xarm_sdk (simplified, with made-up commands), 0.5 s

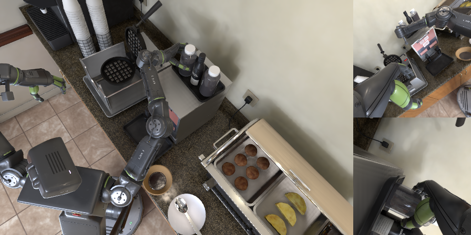R 647 -400 482, -5 -97 -26, 100 -5 0, 80, tips 15 0 124, 21 95 126, 4 94 126, -13 95 122, -27 92 108. L 324 104 523, -2 -2 -100, -67 74 -1, 66, tips 15 -6 124, 24 -87 125, 6 -88 125, -10 -40 66, -22 -39 59. Camera -59 -375 1285, 45 -1 -90, 15 -98 9
right.set_servo_cartesian([646.9, -399.9, 482.4, 179.4, 75.1, 86.3])
right.set_gripper_position(708)
right.move_thumb(15.1, -0.5, 124.3)
right.move_index(21.0, 94.6, 125.8)
right.move_middle(3.9, 94.3, 125.5)
right.move_ring(-13.1, 95.0, 121.7)
right.move_little(-26.7, 92.1, 108.1)
left.set_servo_cartesian([323.6, 104.4, 523.0, -179.7, -1.7, -137.7])
left.set_gripper_position(588)
left.move_thumb(15.5, -6.1, 124.1)
left.move_index(23.7, -87.2, 125.3)
left.move_middle(6.1, -87.8, 125.0)
left.move_ring(-9.9, -40.4, 66.4)
left.move_little(-21.6, -38.7, 59.4)

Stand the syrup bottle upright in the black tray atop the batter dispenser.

right.set_servo_cartesian([642.4, -383.4, 486.0, 179.1, 75.1, 86.1])
right.move_thumb(14.9, -0.5, 124.2)
right.move_index(21.0, 94.5, 125.8)
right.move_middle(3.8, 94.3, 125.6)
right.move_ring(-13.0, 95.2, 121.7)
right.move_little(-27.8, 96.6, 105.9)
left.set_servo_cartesian([323.1, 104.2, 523.1, -179.7, -1.7, -137.7])
left.set_gripper_position(587)
left.move_thumb(15.5, -5.7, 124.1)
left.move_index(24.5, -87.7, 125.5)
left.move_middle(6.1, -87.7, 124.9)
left.move_ring(-9.9, -39.7, 65.8)
left.move_little(-21.4, -38.7, 59.4)
